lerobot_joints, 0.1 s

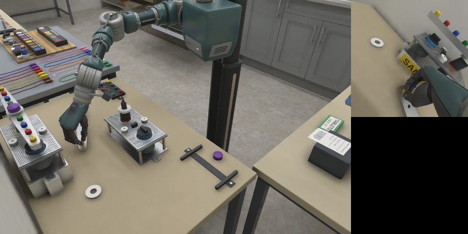R joints 88 1 -103 62 68 -49 45, 655 174 843, 0 -1 -100, 88 47 -1, 3, tips 15 37 124, 23 55 125, 6 54 125, -10 41 60, -21 40 54. Torso joints 626. Base. Camera 666 937 1458, -36 -71 -60, -89 46 -1
{"j1.pos": 87.9, "j2.pos": 0.6, "j3.pos": -103.3, "j4.pos": 62.1, "j5.pos": 68.2, "j6.pos": -48.8, "j7.pos": 45.5, "grip.pos": 3, "thumb_x.pos": 15.3, "thumb_y.pos": 36.6, "thumb_z.pos": 124.2, "index_x.pos": 23.0, "index_y.pos": 54.8, "index_z.pos": 124.8, "middle_x.pos": 5.7, "middle_y.pos": 54.3, "middle_z.pos": 125.2, "ring_x.pos": -9.8, "ring_y.pos": 41.4, "ring_z.pos": 60.1, "little_x.pos": -21.2, "little_y.pos": 40.3, "little_z.pos": 54.5, "t1.pos": 626.2, "forward.pos": 0.0, "left.pos": 0.0, "turn_left.pos": 0.0}

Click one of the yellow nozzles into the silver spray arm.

{"j1.pos": 87.2, "j2.pos": 0.7, "j3.pos": -103.6, "j4.pos": 62.0, "j5.pos": 67.6, "j6.pos": -48.4, "j7.pos": 45.7, "grip.pos": 0, "thumb_x.pos": 15.4, "thumb_y.pos": 41.4, "thumb_z.pos": 122.8, "index_x.pos": 23.1, "index_y.pos": 54.0, "index_z.pos": 124.6, "middle_x.pos": 6.0, "middle_y.pos": 51.2, "middle_z.pos": 123.6, "ring_x.pos": -9.9, "ring_y.pos": 41.4, "ring_z.pos": 59.9, "little_x.pos": -21.0, "little_y.pos": 40.2, "little_z.pos": 54.0, "t1.pos": 626.0, "forward.pos": 0.0, "left.pos": -0.1, "turn_left.pos": 0.0}
